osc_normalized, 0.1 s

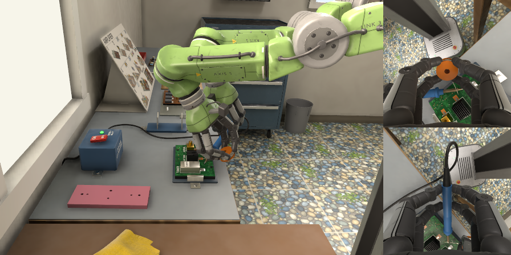R 387 74 67, -24 -23 -94, -96 19 20, 10, tips 19 -13 145, 18 13 146, -18 13 146, -18 -13 145. L 359 209 63, -50 -17 -85, 31 88 -36, 15, tips 19 15 144, 18 -16 145, -18 -15 146, -18 16 145. Base. Camera 189 892 453, 32 -85 -42, -93 -37 4

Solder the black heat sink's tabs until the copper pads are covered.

[0.021, -0.049, -0.010, 0.000, 0.000, 0.000, 1.00, 0.000, 0.000, 0.000, 0.000, 0.000, 0.000, 0.000, 0.000, 0.000, 0.000, 0.000, 0.000, 0.007, -0.014, -0.001, 0.000, 0.000, 0.000, 1.00, 0.000, 0.000, 0.000, 0.000, 0.000, 0.000, 0.000, 0.000, 0.000, 0.000, 0.000, 0.000, 0.000, 0.000, 0.000]
